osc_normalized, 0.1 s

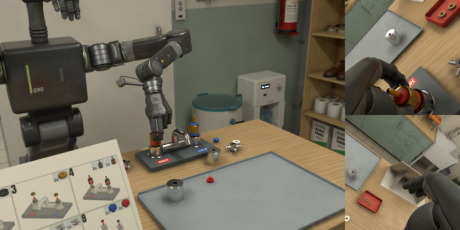R 436 40 1340, 0 0 -100, 100 0 0, 96, tips 15 -12 123, 21 106 124, 4 106 125, -13 107 122, -28 104 102. L 465 259 940, 0 1 -100, -98 20 0, 26, tips 14 -27 124, 23 -69 125, 6 -67 125, -10 -42 57, -22 -42 51. Camera 1453 -177 1402, -84 43 -34, 46 88 -4

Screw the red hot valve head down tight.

[0.000, -0.002, 0.000, 0.000, 0.000, 0.000, -1.00, 0.000, 0.000, 0.000, 0.000, 0.000, 0.000, 0.000, 0.000, 0.000, 0.000, 0.000, 0.000, 0.000, 0.000, 0.000, 0.000, 0.000, 0.000, 0.005, 0.003, -0.217, 0.77, 0.000, 0.000, 0.000, 0.000, 0.000, 0.000, 0.000, 0.000, 0.000, 0.002, -0.005, -0.006, 0.000, 0.000, 0.000]
